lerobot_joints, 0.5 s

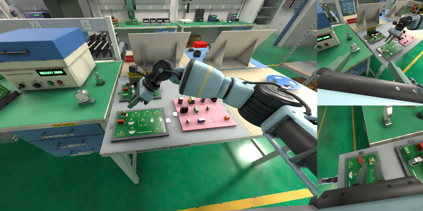R joints 117 14 -82 77 -72 57 -37, 566 100 93, -4 70 -71, 100 6 0, 18. L joints 44 60 49 127 -78 97 -9, 391 410 286, 71 -48 -52, -62 -77 -13, 110. Torso joints 319. Base. Head -3 45. Camera 223 -4 421, 70 -4 -71, -6 -100 0
{"right_j1.pos": 116.6, "right_j2.pos": 14.0, "right_j3.pos": -82.1, "right_j4.pos": 77.3, "right_j5.pos": -72.0, "right_j6.pos": 57.4, "right_j7.pos": -37.3, "right_grip.pos": 16, "left_j1.pos": 44.1, "left_j2.pos": 60.0, "left_j3.pos": 49.4, "left_j4.pos": 127.3, "left_j5.pos": -77.7, "left_j6.pos": 96.7, "left_j7.pos": -9.4, "left_grip.pos": 100, "t1.pos": 318.6, "forward.pos": 0.0, "left.pos": 0.0, "turn_left.pos": 0.0, "pan.pos": -3.2, "tilt.pos": 45.2}

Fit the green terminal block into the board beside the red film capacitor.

{"right_j1.pos": 114.2, "right_j2.pos": 33.1, "right_j3.pos": -78.2, "right_j4.pos": 87.2, "right_j5.pos": -67.0, "right_j6.pos": 63.6, "right_j7.pos": -46.2, "right_grip.pos": 37, "left_j1.pos": 44.2, "left_j2.pos": 60.2, "left_j3.pos": 49.3, "left_j4.pos": 127.2, "left_j5.pos": -77.6, "left_j6.pos": 96.6, "left_j7.pos": -9.3, "left_grip.pos": 100, "t1.pos": 317.9, "forward.pos": 0.0, "left.pos": -0.1, "turn_left.pos": 0.0, "pan.pos": -3.1, "tilt.pos": 45.3}
